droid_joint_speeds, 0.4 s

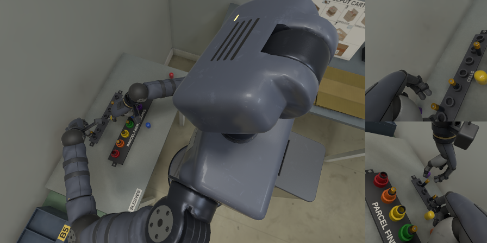R joints 20 15 -43 108 18 -75 13, 473 -9 959, 1 0 -100, 81 59 1, 64, tips 15 -8 124, 15 98 126, 6 43 74, -10 40 66, -22 39 59. L joints 48 31 -65 83 40 -51 26, 608 117 937, 0 0 -100, -90 43 0, 35, tips 15 -21 124, 24 -72 125, 7 -72 126, -10 -40 66, -21 -39 60. Torso joints 855. Base. Camera 96 153 1777, 14 -31 -94, -90 -44 0

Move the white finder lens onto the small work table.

[0.16, 0.24, 0.02, -0.17, 0.66, 0.22, -0.64, 0.66, 0.001, 0.042, 0.001, 0.000, -0.039, 0.001, 0.000, 0.000, 0.000, 0.000, 0.000, 0.000, 0.000, 0.000, 0.000, 0.00, 0.00, 0.00, 0.00, 0.00, 0.00, 0.00, 0.63, 0.000, 0.000, 0.000, 0.000, 0.000, 0.000, 0.000, 0.000, 0.000, 0.000, 0.000, 0.000, 0.000, 0.000, 0.000, 0.000, 0.000, 0.000, 0.000]
